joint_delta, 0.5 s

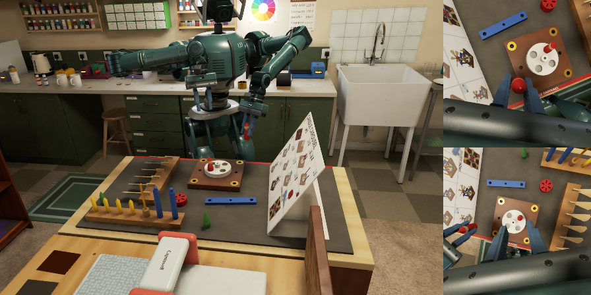R joints 114 68 -96 126 -90 92 73, 406 -283 330, 30 -8 -95, -27 -96 0, 32. L joints 107 1 -117 86 -72 41 5, 462 -132 209, 13 -41 -90, -95 -30 -1, 22. Torso joints 453. Base. Camera 1396 -754 734, -78 42 -47, 50 87 -5

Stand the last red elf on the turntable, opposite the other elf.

L396382472428449453466478 B500500500
